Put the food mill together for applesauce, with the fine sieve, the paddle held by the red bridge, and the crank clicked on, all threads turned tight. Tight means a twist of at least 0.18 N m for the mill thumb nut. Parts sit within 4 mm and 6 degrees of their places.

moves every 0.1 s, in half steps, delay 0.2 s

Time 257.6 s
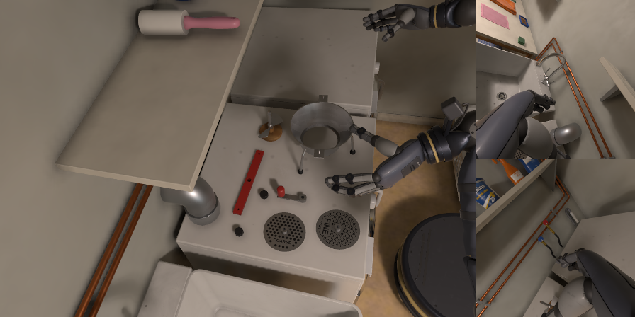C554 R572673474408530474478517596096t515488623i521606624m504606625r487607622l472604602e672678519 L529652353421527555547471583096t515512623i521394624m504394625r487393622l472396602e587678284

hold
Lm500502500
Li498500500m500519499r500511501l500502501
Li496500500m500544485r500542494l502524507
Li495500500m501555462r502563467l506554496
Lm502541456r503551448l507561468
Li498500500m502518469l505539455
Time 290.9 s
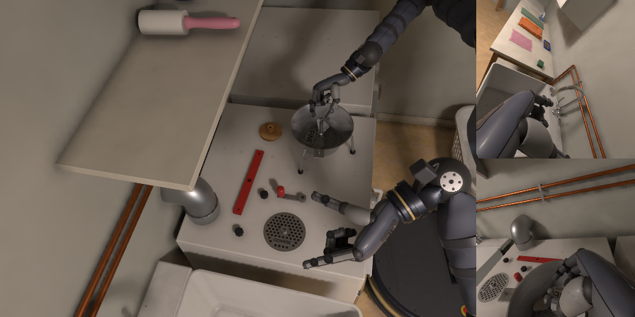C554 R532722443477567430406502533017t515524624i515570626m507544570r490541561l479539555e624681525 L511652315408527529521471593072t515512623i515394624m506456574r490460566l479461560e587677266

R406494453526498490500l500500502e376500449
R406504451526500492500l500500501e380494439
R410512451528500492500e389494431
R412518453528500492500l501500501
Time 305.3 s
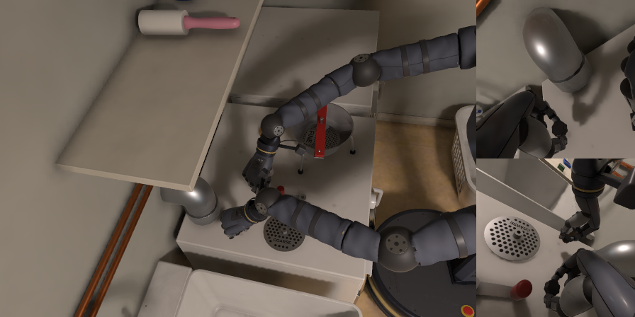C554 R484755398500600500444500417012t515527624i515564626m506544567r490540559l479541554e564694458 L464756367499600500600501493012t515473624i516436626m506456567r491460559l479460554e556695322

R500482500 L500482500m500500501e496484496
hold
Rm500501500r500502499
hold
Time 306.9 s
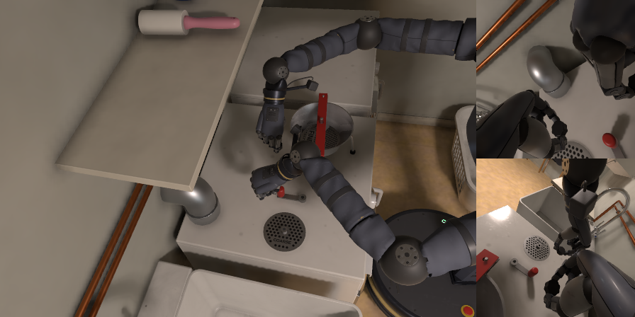C554 R500723419499600499481499402012t515527624i515564626m507545563r490543555l478542551e568681481 L490733386500600500600500493013t515473624i516436626m507455565r490457558l478459553e556687313

R565488582500468498500 L576472555500500498500i501512496m500500499
R565492582500470498500 L576472557t501489497i501510497r500500499
R565496582500470498500 L574474555t500488497i501511497e492488536
R563498582500468498500 L572478553500500498500t500489497e492486538
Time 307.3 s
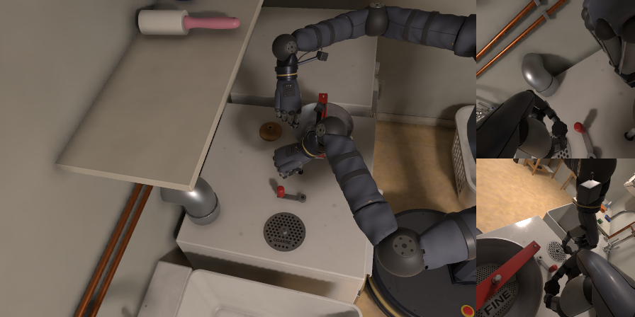C554 R513718436500600499504499400012t515527624i515564626m507545563r490543555l478542551e577680495 L506727398500600501600500493012t515473624i515436626m507455563r490457556l478458551e555685317

R563502582500468498500e548494546 L566482546t500493498i501507498
R561506576500472498500 L554486538t500494499i501506499m500500501r500501501l501501501
R555508570500474498500 L546492532t500494499m500500502r500501502
R548512558500478498500 L536500524m500500503r500501502l501501502
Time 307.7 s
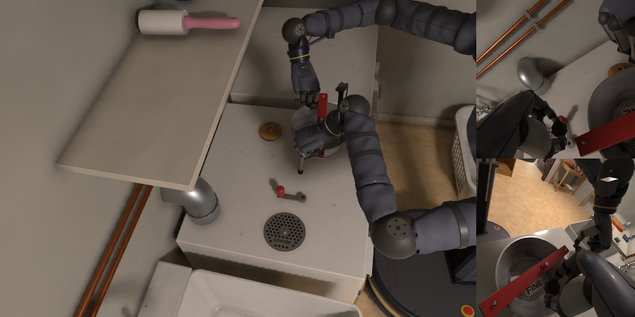C554 R527718454500600499526499403012t515527624i515564626m507545563r490543555l478542551e587680506 L521722408501600501600499494013t515473624i515436626m507455563r490457556l478458551e553683324

R538514548500482498500 L524506518i501507498r500500502
R528516534500486498500 L512506508500500498500
R518516522500488500500
R508510510500494500500
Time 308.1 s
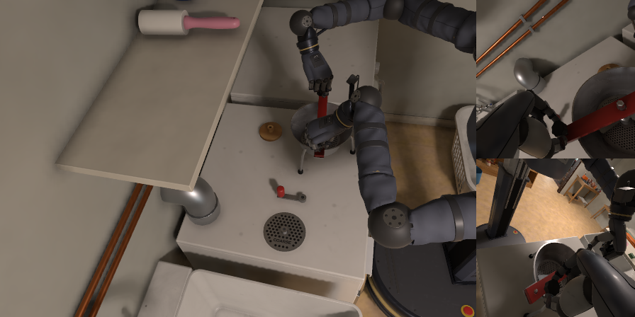C554 R536721466500600499541499409012t515527624i515564626m507545563r490543555l478542551e595681513 L528722413501600501600499494013t515473624i515435626m507455566r490458559l479459553e553683330

hold
hold
R502502502498500496500 L500502498
R502506504496500494500 L500506498502500502500
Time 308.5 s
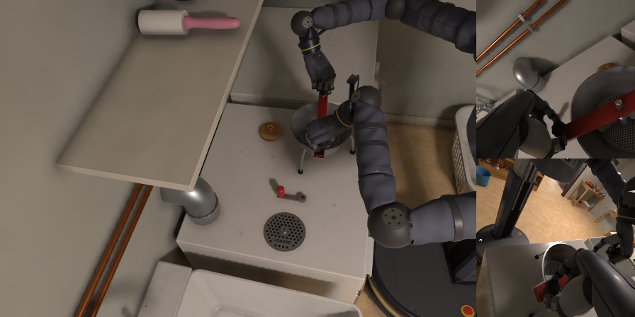C554 R538722468500600498544498410012t515527624i515564626m507545563r490543555l478542551e597682514 L528723413502600501600498494013t515473625i515435626m507455566r490458559l479459553e553683330

R502510502496500496500 L500508498
R500508500496500498500 L500508498
R500506500 L500506498
R500504500500508500500 L500506500500508500500
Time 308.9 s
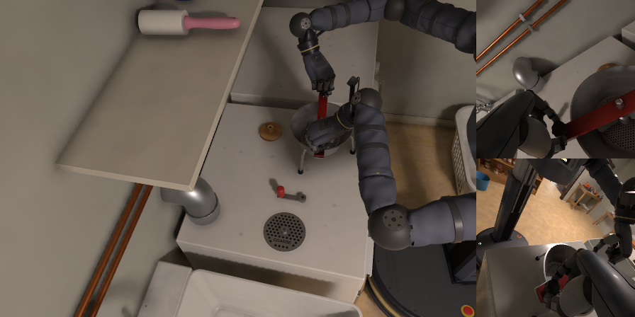C554 R538724469503600496544495410012t515527624i515564626m507545563r490543555l478542551e597682513 L528724413501600502600499494013t515473625i515435626m507455566r490458559l479459553e553684330

R502504500502546500500 L500504500500546500500
R502502500500588500500e580488547 L500502500500588500500e507494430
R502500500500606500500 L502498500500606502500t500492498i500506498
R502500500500608500500 L502498500500608502500t500490498i501508498m500500499r500500499e508486440
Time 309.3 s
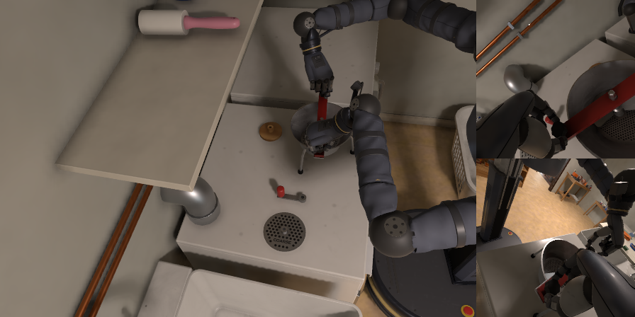C554 R538725469503600495523495403012t515528624i515564626m507545563r490543555l478542551e600683515 L528725413502600501596499471013t515474625i516436625m507455566r490458559l479459553e553685326

R502500500498600502500 L500500500500600500500i502510497m500500498r500500498l500499499
R502500500498590502500 L500498500502590500500t500490498i502512497r500499498l500499498
R502500500500584502500 L500498502502584500500t499489497i502513496m500500498r500499498
R502500500500582500500 L500498500502580500500
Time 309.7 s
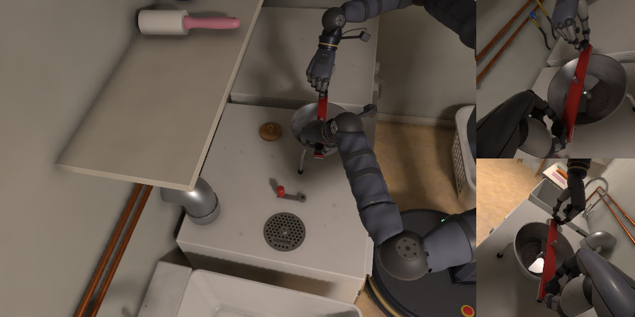C554 R538725469498600495449495414011t514528624i515565626m507545563r490543555l478542551e619679524 L528725413501600499550499413012t516472624i515436625m507455565r490458558l478459553e555682314

R502500500500580500500 L500498500500578500500
R502500500500578500500 L500500500500578500500
R502500498500578502500 L500500500500580500500
R502500498502580502500 L502498500500582500500e492488564
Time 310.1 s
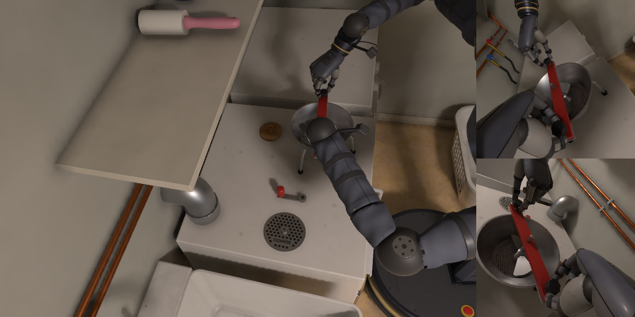C554 R538725469496600497410495458011t515529624i515565626m507545563r490543555l478542551e628676526 L528725413501600499493499400012t516472624i515436625m507455563r490457557l478458551e555685317

R500500498502588500500 L502500500500588500500
R500500498500602500500 L500500500500600502500t498490497i501511497m500499499r499500499l500500499
R500500500502586502500 L502498500500584502500i502512497e499476592
R500500500502544502500t502509498i502486496 L502498500500544500500t498489497
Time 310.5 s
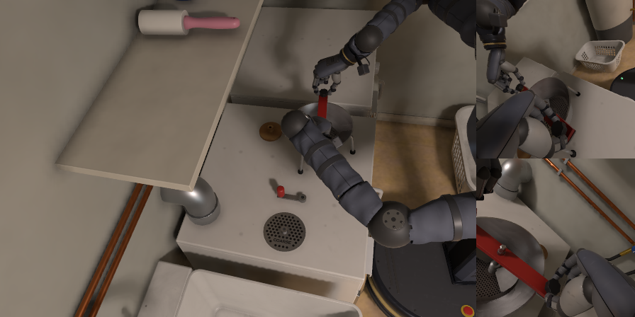C554 R538725469495600500402495519011t515529624i515565626m507545563r490543555l478542551e622678525 L528725413501600499435499424012t516472624i515436625m507455563r490457557l478458551e553684331

Lt498488497
hold
Lt499491498i501508498
R500500500500500496500t501505499i501493498 Lt500496499i501504499
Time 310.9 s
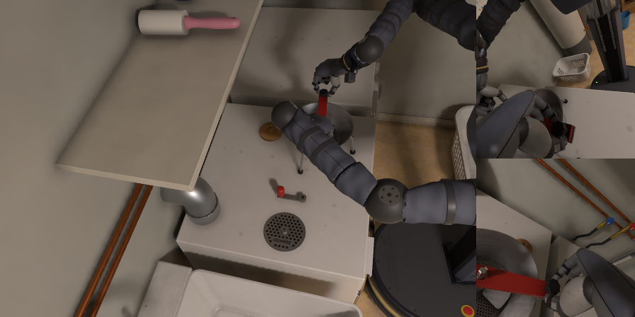C554 R538725469494600502412494547012t515528624i515565626m507545563r490543555l478542551e612682522 L529725413501600499415500447012t515473624i516437625m507454562r489457556l478458551e553681343

R500500500498500490500t499500500i500500501 L498500498502498502500t501500500i500501500
R500500500498474488500t500499500i500502500 L496500496502474502500t500501500i500499500
R502500500498430492500t500497500i500502500 L498500496502430502500t500503500i500498500
R502500500498404498500t500496500i500503499 L498500498502404502500t500504500i500497500e501516396
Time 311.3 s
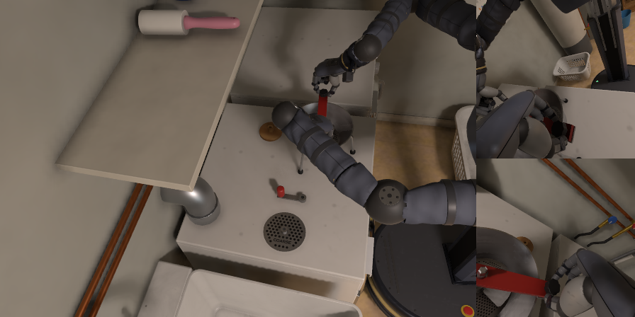C554 R538725469499600501411498545013t515527624i515566627m507545563r490543555l478542551e611682521 L529725414500600500417500444014t515474624i516435626m507454562r489457556l478458551e553681342

R502498498500402500500t500494500i500507499m500500502r500499502l500499501 L500500498502402500500t500505500i500494500m500501503r500501502l500501501
R500498498500408502500t500496500m500499507r500496503l501497503 L500500498502408498500t500503500i500494499m500502507r501503503l501502505
R498500502498412502500m500498508r500499505l501498505 L500502498502412500500i500496499m500502507r500502506l501501504e509486432
R498500502498416500500i501500500m500499507r500499504 L500500500502414500500i499499500m499501507r500501504l501502504
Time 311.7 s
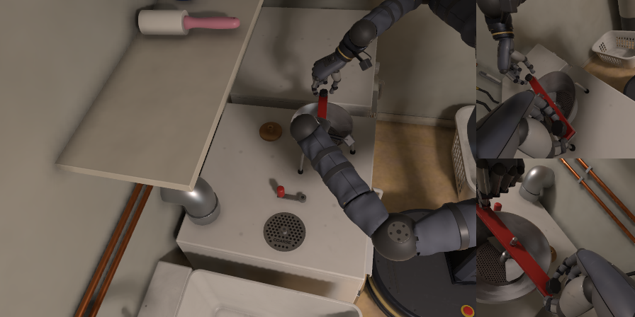C554 R539725469501600501402502480021t515523624i515572625m507545564r490542556l478541551e623678525 L528725413499600499468499405021t515478624i516430626m507455564r490458557l478459551e553684324

R498498502498416500500i500499500m500500505r500500507l500500502 L502498500502416500500m499500505l501501504
R500498500498414500500i500498500r500499505l500500502 L502500500502416500500r500499504l501501504e504512490
R500500498498414500500r500500504 L500500500500414500500i500501500m500500502e506554510
R500502498500406500500l500500502 L500502500500406498500r500500502e508580536
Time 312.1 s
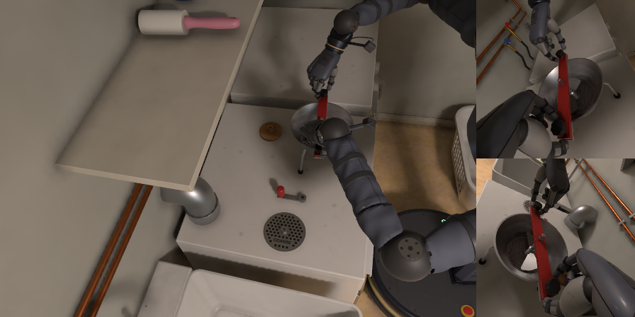C554 R538725469501600501433501426022t515521624i515573625m507544573r490540563l478539556e623678525 L528725413499600500531500405022t515479624i515427626m506457572r490460562l479461557e555680313

R498500500500394500500t501502500i500499500r500500501l501500503 L498500500500394498500t500498500i500503500r500501502l500500501
R498500500500388500500t500510500i500491500 L498500500500388500500t500490500i500511500
R500500498500390500500t500512500i500489500 L500500500500388502500t500488500i501513500
R502500498500422500500t500508500e436502464 L502500500500420500500t500496500i500503499
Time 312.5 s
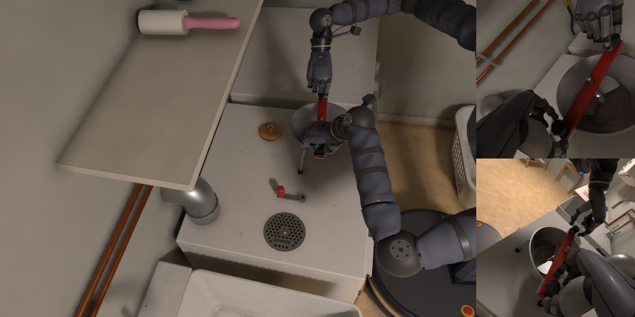C554 R538725469500600500499500400020t515522624i515572625m507544574r490540566l479539559e610682521 L528725413500600500586500449020t515478624i515429626m506457574r490460565l479461559e556692319

Rt500502499i500498499r500500499l500500499 L502500500498466500500t501494499i501507498m500499500r500500499l500499499
R502500500502526500500t500508497i502494497m500500497r500500497l500500498 L502502498496524500500t503489497i501512496m500500497r500500497l501500497
R502500500502576500500t500513496i502489496l500500497 L500500498498578500500t504486496i502515496
R502500500502602500500t500513496i502490497m500500497r500500497 L502500498498604498500m500500497r500500497l501499497
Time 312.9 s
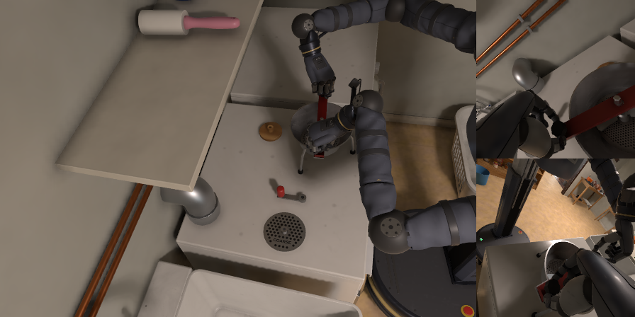C554 R538725469500600500541500409013t516527625i515565625m507544574r490540566l479539559e598684514 L528725413499600501599501490011t513472625i515435626m506456574r490460565l478461559e555693331

R502500500500608500500t501514496i501487496m500500497r500500497l501501497 L502500500500608500500t501485496i502515496m500500497r500500497l501499497
R502498500500604502500m500500497r500500497e582474535 L502500500500604500500m500500497e502472448
R502498500500598502500t503514497m500500497r500500497l501501498 L502500500500598498500m500500497r500500497l500500498e496450462
R500500500500592502500m500500497r500500497l500500498 L500500500500590498500e494460488
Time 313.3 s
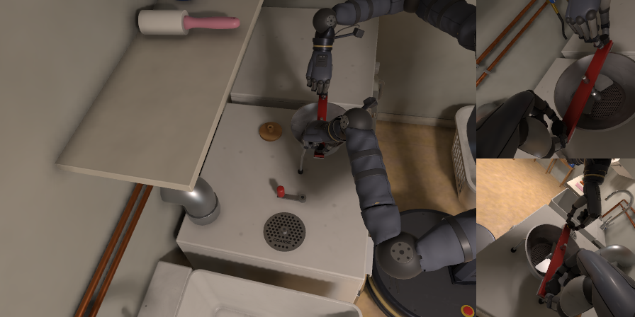C554 R538725469501600501469501405011t514529624i515565625m507544570r490540562l479540556e612682522 L528725413499600499567500425010t516471624i515435626m506456570r490460561l479460555e556693318

R502498500500588502500 L500500500502586498500t500487496m500500497r500499497l500500498
R502498500500584502500m500500497r500501497l500500498 L502500500502584498500
R502500500500584500500 L502500500500586500500
R502500500500588500500t502513496m500500497l500501498 L502502500500588500500t500486496i503516495m500499498r500499499l500499499
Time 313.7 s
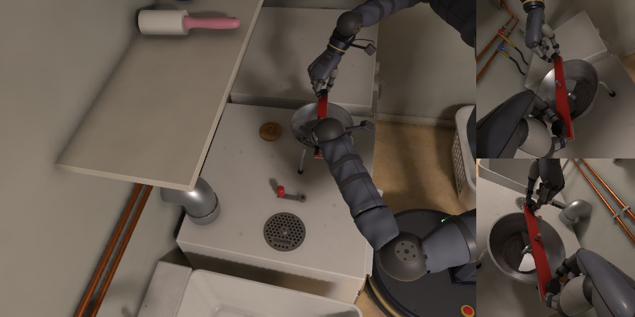C554 R538725469501600500417501445010t515529624i515565625m507544566r490540559l479540553e624678526 L528725413500600500506500400010t516471624i515435626m506456566r490460558l479460553e555686315

R502500498502590502500e468528490 L502502498500590500500
R502500500502598500500m500501498r499501499 L502500498500598502500
R502500500500604500500t502510497i502489497m500501500 L500500500498602502500t501489497i502513496m500499499r500499499l500499499
R500498500502570500500t501503499i501496499r500501500 L500500500498570500500t501496499i501505499m500500499l500500499
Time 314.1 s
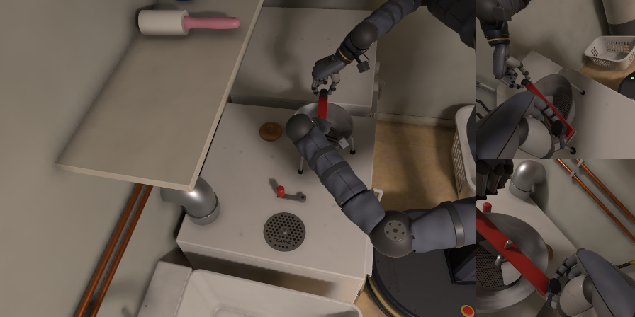C554 R539725469500600500400500507010t515530624i515566625m507544563r491541557l478541551e622680525 L528725413500600500444500417011t515471624i515435626m506455564r490459557l478459552e554687327

R502498500502522500500t500499500i500501500m500499501r501499501 L502498498500522500500t500501500i499499500m500500501r500501500l500501500
R502498498502464500500t500499500i500502500 L502500496500462502500t499501500i499497500m500501501r500501501l500501501e496506452
R502498498502416498500t500498500i500503500 L500500496500416502500t499502500i499496500
R502498498500400500500t500496500i500504500 L500500496500400500500t500503500i500496500
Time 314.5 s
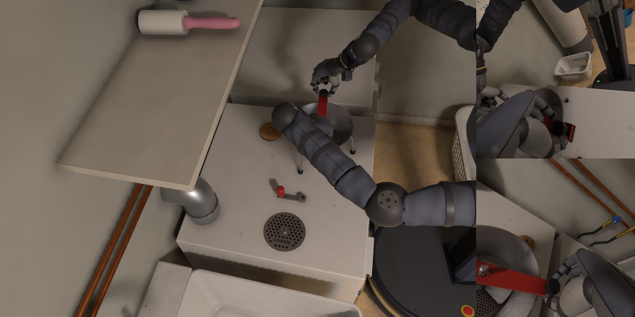C554 R538725469500600500409500542013t515528624i515567625m507544563r491541557l478541551e612685521 L528725414500600500418500442013t516473625i515435626m506455564r491459557l478460551e553684342

R500500500498404500500t500494500i500505500m500500504r499500503l500500503 L500498498502404500500t500506500i500494500m500500502r500500502l501501503e507506410
R500500502498408500500i500504500m500500506r499499504l500499503 L500500500502408500500t500504500m500501507r499499504l501501504
R498498502498412502500i500501500m500499507l500498506 L500500500502412500500i500498500m500500506r499500505l500501503
R498498500498414502500m499500506r500500505 L500500500502414500500m500500506l500500502
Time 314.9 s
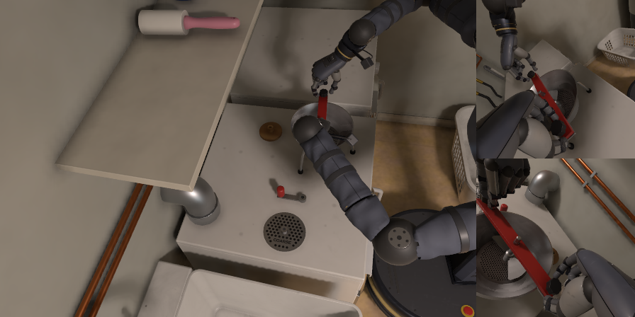C554 R539725469501600501404501474020t515523624i515572625m507544566r490540559l478541553e624681525 L528725413499600499475499403020t515477624i515428626m506456565r491459559l478460554e554687323

R500500500500412500500m499500504l500500503 L502498500502412500500m500501503r500500502l500500502e506504476
R500500500500408500500m500501503r500501503l501500502 L502500500502408498500m500500502r500500502e508542504
R498500500498402500500m500500502r500500502 L500500500500404498500m500500502r500500502l501500502e508560526
R498500498500398500500l500500501e424518471 L498500500500398500500r500500502
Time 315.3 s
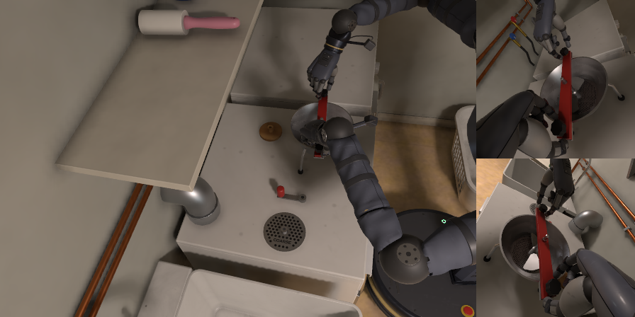C554 R539725469501600501439501420021t515522624i515572625m506543573r490540564l478539558e622681525 L529725413499600500539500408021t515478624i515427626m507457572r490459563l478461557e556685313

R500500498500394500500t500506500i500495500r500500501l500500501 L498500502500392500500t500493500i500509500r500501502l501500502
R500500498500390500500t500511500i500490500 L500500500500388500500t500488500i501513500
R500500500500404500500t500511500i500489500 L500500500498404500500t500496500i500506499l500500501
R500500500500448500500t499500500i500499500 L500500500498448500500t501495499i501506498m500500499r500500499
